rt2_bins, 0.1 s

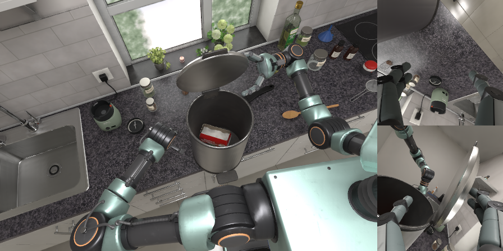R 525 85 439, -34 93 16, 72 15 68, 110, tips 0 -64 146, 12 64 147, -12 63 147. L 406 406 221, 28 11 -95, -74 66 -14, 114, tips 0 66 146, 12 -65 147, -12 -64 147. Camera 32 281 1088, 46 2 -89, -14 -99 -9

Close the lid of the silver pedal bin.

0 124 127 126 134 115 129 32 128 128 128 128 128 128 128 128 128 119 127 110 132 123 118 24 128 128 128 128 128 128 128 128 128
